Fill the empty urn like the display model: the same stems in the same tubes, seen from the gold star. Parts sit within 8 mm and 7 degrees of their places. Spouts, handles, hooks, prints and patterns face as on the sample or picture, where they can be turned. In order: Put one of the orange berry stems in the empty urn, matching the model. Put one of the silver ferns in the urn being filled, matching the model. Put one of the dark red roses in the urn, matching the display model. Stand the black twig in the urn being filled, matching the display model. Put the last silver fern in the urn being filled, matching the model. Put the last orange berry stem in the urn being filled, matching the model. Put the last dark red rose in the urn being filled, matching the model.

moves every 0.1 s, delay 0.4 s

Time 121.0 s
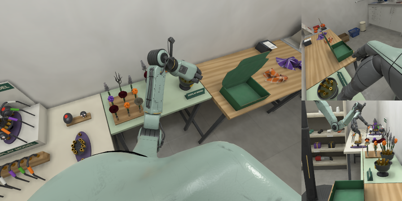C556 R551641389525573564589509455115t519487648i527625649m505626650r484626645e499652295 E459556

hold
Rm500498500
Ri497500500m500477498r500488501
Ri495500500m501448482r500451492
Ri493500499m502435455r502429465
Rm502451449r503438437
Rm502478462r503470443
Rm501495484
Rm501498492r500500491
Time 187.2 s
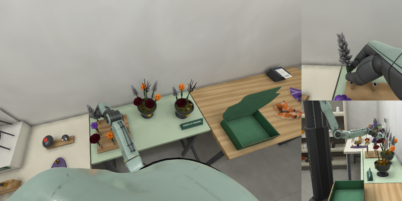C553 R409702366436577496491497600000t519542649i521568651m508552582r486548573e494667263 E533553

R535461501496506500500
R538463503496506500500
R539465504496505499500
R540467505496505499500
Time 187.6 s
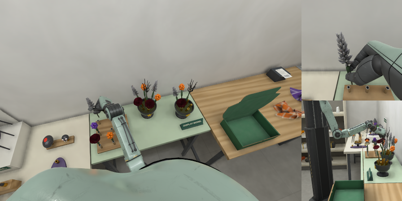C553 R416687366436577498497500600000t519542649i521568651m508553579r486549571e495667262 E533553

R542469506496505499500
R544471507496505499500
R545473508496504499500
R546474509496504499500
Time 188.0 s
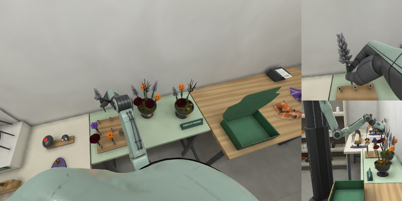C553 R435668367436577500507506600000t519542649i521568651m508553578r486550570e498667266 E533553

R546475511497505499500
R546477511497505499500
R547479512497504499500
R548480513497504499500
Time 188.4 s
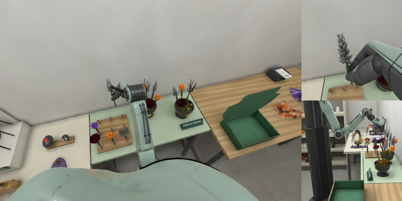C553 R451658369436577500514511598000t519542649i521568651m508553578r486550570e501665272 E533553

R549482514497504499500
R549484514498504500500
R548486514498504500500
R548487515498505500500
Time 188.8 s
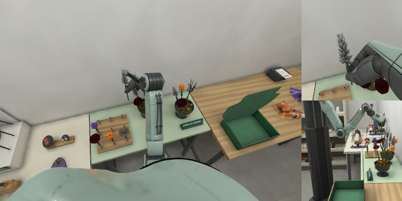C553 R472647374437578502522515596000t519542649i521568651m508553578r486550570e506661282 E533553

R549489517499505500500
R549492517499504500500
R549494518499504500500
R549496518499505500500
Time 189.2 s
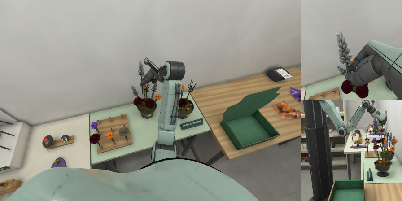C553 R496640381437578503528519594000t519542649i521568651m508553578r486550570e518654293 E533553

R548498519499505500500
R548501519500505500500
R548505519500505500500
R548509519500505501500
